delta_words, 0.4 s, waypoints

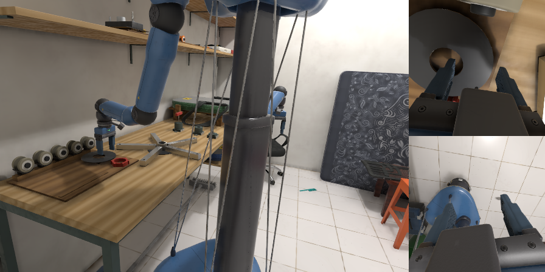R 428 355 1364, 0 100 0, 100 0 -3, 76. L -474 441 1152, -1 100 0, 36 1 93, 70. Base. Camera 483, 1 29 96, 100 -5 0

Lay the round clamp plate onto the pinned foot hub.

R right 0 L down 9 tipaway 0 close 40 B500500500
